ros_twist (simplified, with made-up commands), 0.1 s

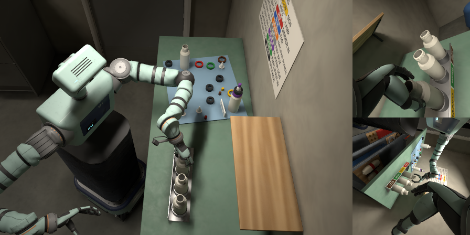R 406 -378 247, 84 9 -53, -10 99 0, 81, tips 13 -10 103, 18 89 104, 3 90 105. L 535 55 158, 0 1 -100, -98 20 0, 52, tips 13 -6 104, 20 -71 105, 5 -72 105. Base. Camera 792 -420 1306, -29 47 -83, 85 53 0

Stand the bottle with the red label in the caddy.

right_twist: {linear: {x: 0.000, y: 0.000, z: 0.000}, angular: {x: 0.00, y: 0.00, z: 0.00}}
right_gripper: {position: 0.081}
right_thumb: {thumb_x: 0.000, thumb_y: 0.000, thumb_z: 0.000}
right_index: {index_x: 0.000, index_y: 0.000, index_z: 0.000}
right_middle: {middle_x: 0.000, middle_y: 0.000, middle_z: 0.000}
left_twist: {linear: {x: 0.002, y: 0.005, z: 0.100}, angular: {x: -0.03, y: -0.02, z: -0.13}}
left_gripper: {position: 0.052}
left_thumb: {thumb_x: 0.000, thumb_y: 0.000, thumb_z: 0.000}
left_index: {index_x: 0.000, index_y: 0.000, index_z: 0.000}
left_middle: {middle_x: 0.000, middle_y: 0.000, middle_z: 0.000}
cmd_vel: {linear: {x: 0.000, y: 0.000}, angular: {z: 0.00}}
